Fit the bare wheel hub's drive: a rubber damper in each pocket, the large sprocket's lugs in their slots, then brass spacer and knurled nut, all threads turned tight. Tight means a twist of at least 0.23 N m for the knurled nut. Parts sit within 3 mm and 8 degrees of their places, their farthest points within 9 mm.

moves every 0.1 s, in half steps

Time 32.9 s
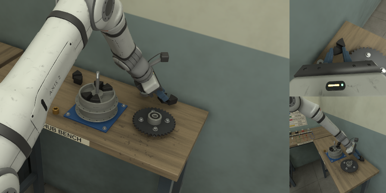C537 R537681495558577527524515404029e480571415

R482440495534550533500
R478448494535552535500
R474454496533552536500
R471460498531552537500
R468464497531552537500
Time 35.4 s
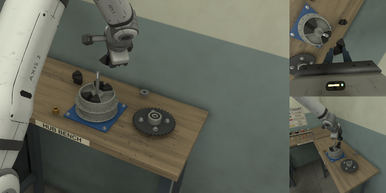C537 R490650491487581557472442576029e473540392

R459488496503552547500
R459490496500552546500
R458490494500550546500
R458492494498550546500
R456496493498550545500
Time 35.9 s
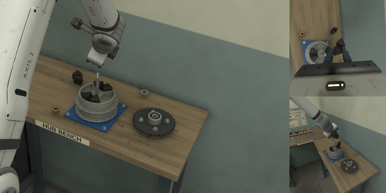C537 R479648489483574566541445572029e468537389

R453502492496550545500
R456512489494550546500
R463524486491550545500
R474540485490550542500
R487552486487550541500
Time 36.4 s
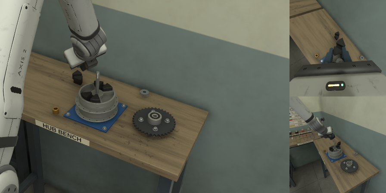C537 R468652486486572568586475544029e463536390

R503562486487548536500
R512562488488544532500
R513552490490532522500
R512536493494520511500
R507518497
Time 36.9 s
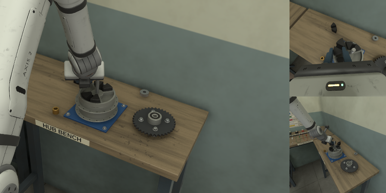C537 R470667483491575565599501513029e465542397

hold
R500498500500500500500
hold
hold
R500500500
R502504499
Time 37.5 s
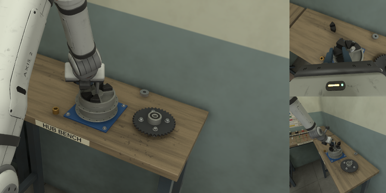C537 R471667483491575565599501512029e465543398

R504506498
R504508498
R503510497
R501512497
R502510499
